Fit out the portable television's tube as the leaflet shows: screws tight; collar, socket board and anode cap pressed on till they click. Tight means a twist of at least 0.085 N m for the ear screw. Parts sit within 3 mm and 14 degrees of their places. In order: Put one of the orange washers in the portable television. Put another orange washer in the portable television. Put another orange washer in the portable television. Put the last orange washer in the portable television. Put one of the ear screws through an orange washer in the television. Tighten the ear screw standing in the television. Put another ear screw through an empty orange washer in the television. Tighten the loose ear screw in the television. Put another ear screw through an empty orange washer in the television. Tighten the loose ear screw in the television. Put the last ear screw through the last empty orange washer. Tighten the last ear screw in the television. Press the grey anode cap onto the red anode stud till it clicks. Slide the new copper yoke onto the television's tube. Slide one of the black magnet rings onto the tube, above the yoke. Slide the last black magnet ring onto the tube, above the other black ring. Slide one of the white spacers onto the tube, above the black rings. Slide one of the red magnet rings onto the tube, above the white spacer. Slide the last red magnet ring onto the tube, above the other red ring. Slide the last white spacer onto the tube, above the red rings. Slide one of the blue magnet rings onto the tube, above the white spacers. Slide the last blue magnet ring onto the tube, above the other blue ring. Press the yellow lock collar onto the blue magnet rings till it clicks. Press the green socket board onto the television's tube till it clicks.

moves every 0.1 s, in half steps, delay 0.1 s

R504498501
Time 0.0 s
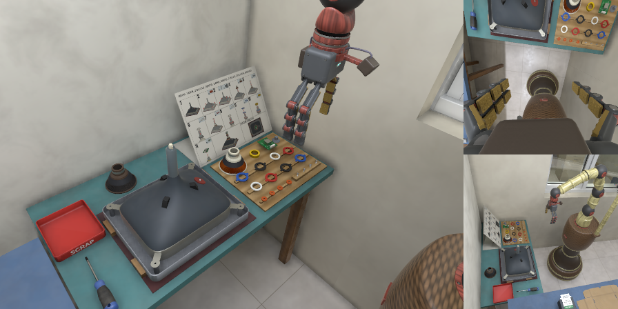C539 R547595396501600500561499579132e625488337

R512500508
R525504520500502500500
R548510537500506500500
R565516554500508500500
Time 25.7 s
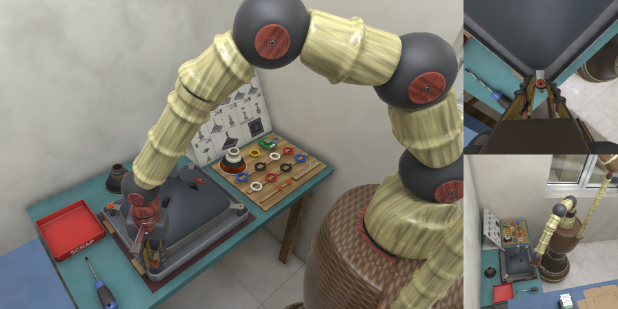C539 R457692373501600500600499496026e517535369

R506476502
R510454507499502502500
R528438526499508502500
R555440547500512500505
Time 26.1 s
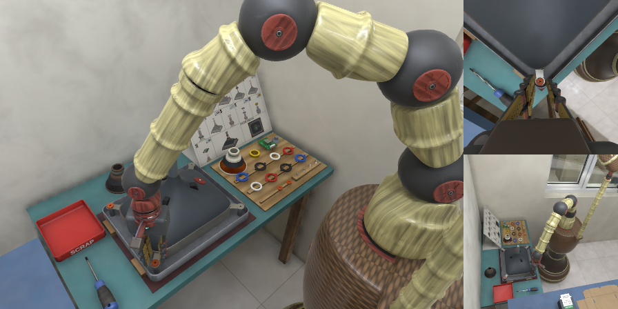C539 R459685375500600500600500493027e521529370

R573452564500516500500
R582468572500518500500
R585486574501520498500
R582490575501520498500
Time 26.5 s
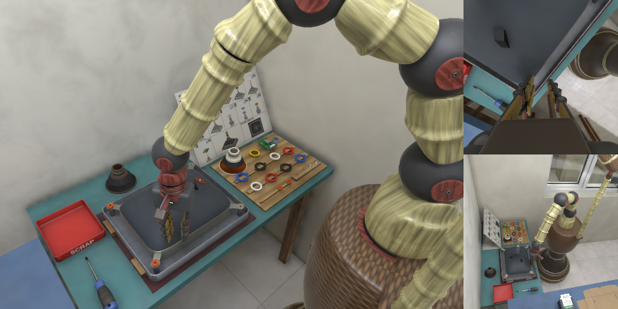C539 R477678390499600500598501479032e532520377

R585494574501520498500
R585496574501520498500
R587498575501518498500
R587502575501518498500
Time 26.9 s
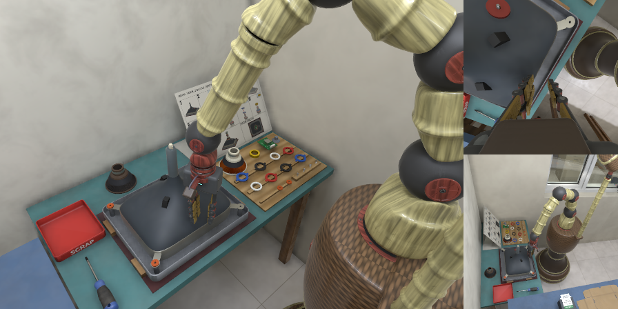C539 R494678405499600499594500466032e541516386

R585504574501520498500
R583508573501520498500
R585510574501520498500
R584512576503520499500
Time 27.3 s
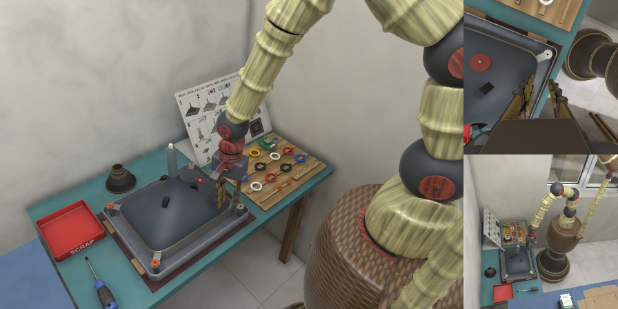C539 R509679418500600499589500455032e548515396

R586512577503520499500
R585512574501518498500
R585512574501518498500
R585512574501520498500
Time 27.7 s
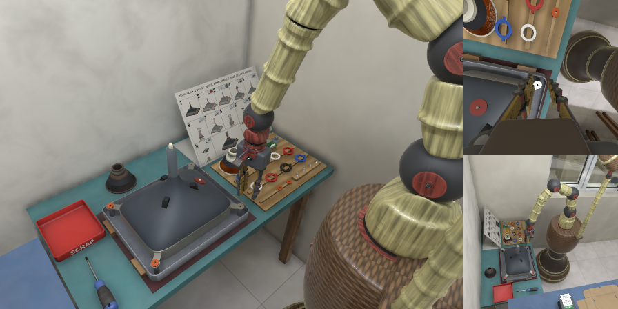C539 R526682433499600499582500443032e556516406

R587512575503520499500
R587512575504520498500
R585512574502518497500
R580516571501518498500
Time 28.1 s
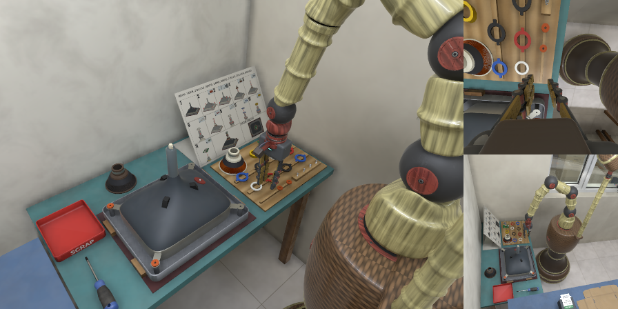C539 R543685448499600499573500432032e566518417

R566526559501514498500
R549536542502512497500
R524536521
R507528507
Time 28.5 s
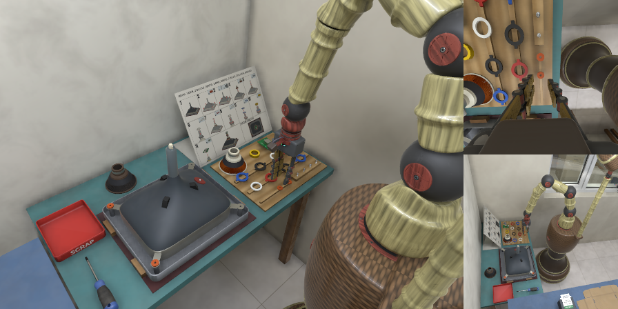C539 R554692458500600499567499426032e570524426

R500514500
hold
R500496500502500501500
hold
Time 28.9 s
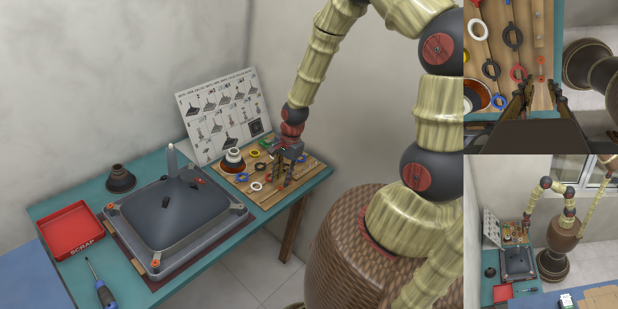C539 R554694458500600500567500426032e569525427

hold
R501516498
R502534497
R502538497
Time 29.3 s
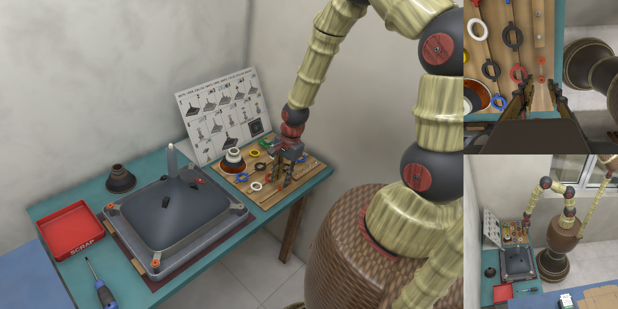C539 R554697458500600500567500426032e568528429

R501526498
R501510498
R502502497
hold
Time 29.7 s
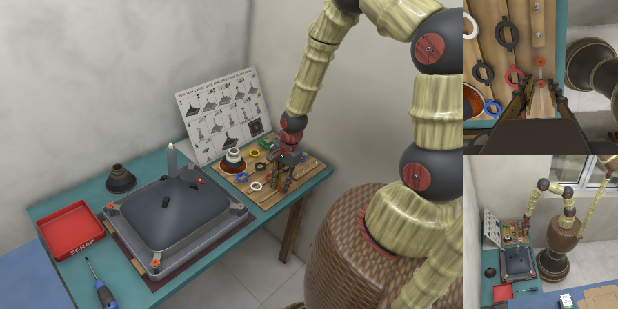C539 R554701457500600500567500426032e567531431

R501496498500500500484
R500496500
hold
hold
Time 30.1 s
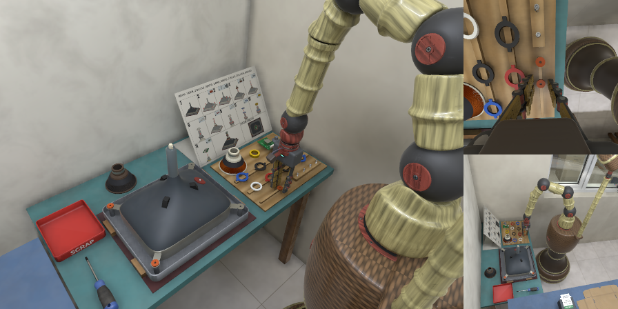C539 R554701458500600500567500426031e567531431

hold
hold
hold
hold
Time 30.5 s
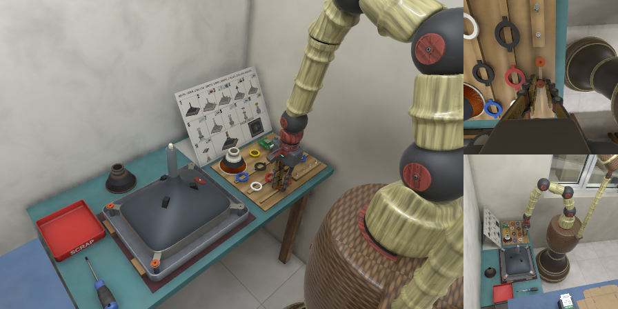C539 R554701458500600500567500426019e567531431

hold
R501498498500500500497
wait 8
R501498496
hold
hold
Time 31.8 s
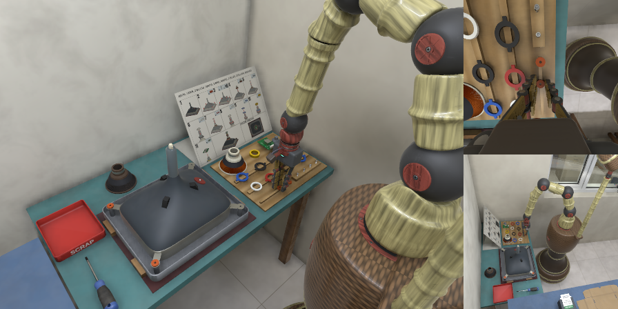C539 R554701457500600500567500426018e567531431

R501498498
hold
R501494498
R498478499
R492460502502502501500
R461450508502510501500
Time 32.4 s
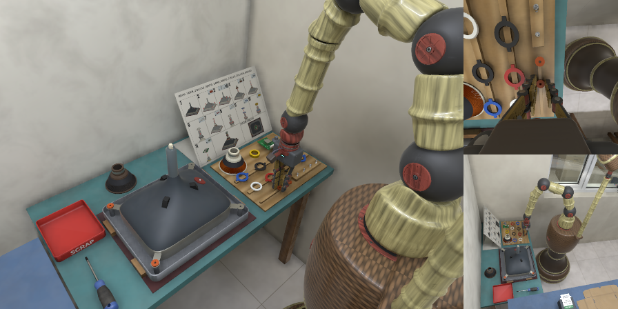C539 R554699458500600500567500426018e568528429

R429450512500520500500
R403460519498526499500
R394470520498528499500
R392476521499530502500
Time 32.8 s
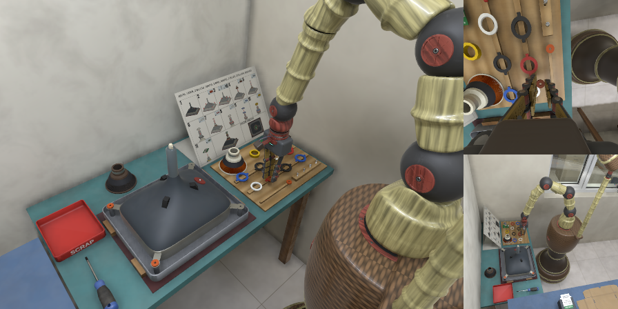C539 R539690461501600500556500417018e560525425

R392474521501530503500
R393474522501530503500
R394476521499530502500
R393476522499530502500
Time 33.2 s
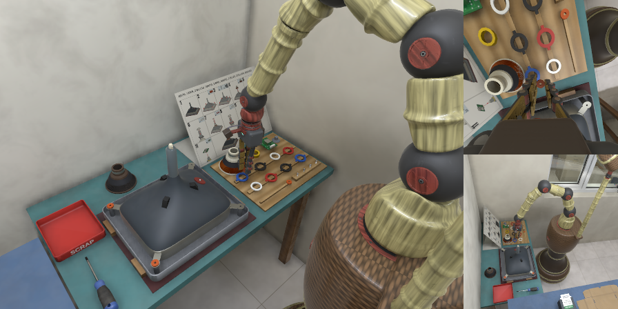C539 R516686466501600500537500407018e551528423

R393476522501528503500
R393474522501528503500
R394474521501530503500
R393474522501530503500
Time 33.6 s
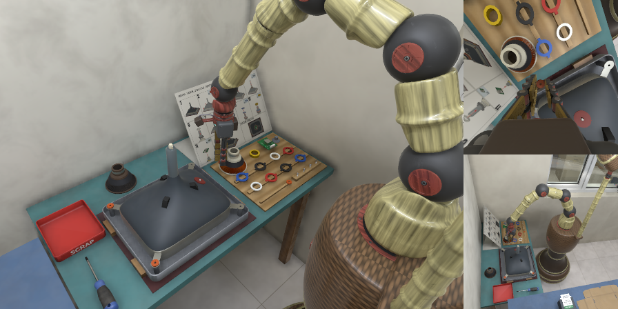C539 R494682471500600500517500401018e541532422

R398480523500528500500
R414496520500522500500
R438516514501518503500
R468526505501510503500
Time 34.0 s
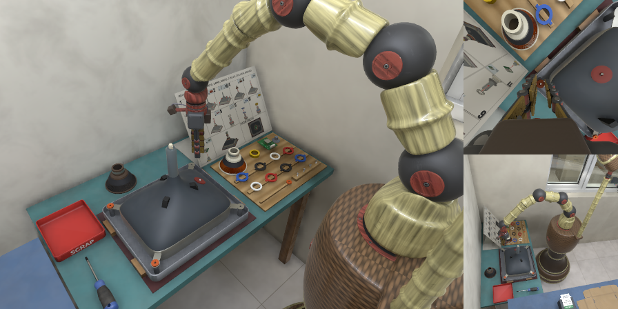C539 R474680475501600500499500400018e532541424

R492522502
R502510501
R504502501
hold
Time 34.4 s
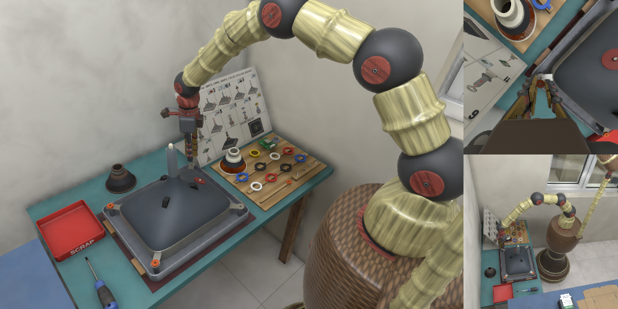C539 R471684476501600500496500400018e531543424

hold
R503498499
hold
R504496501
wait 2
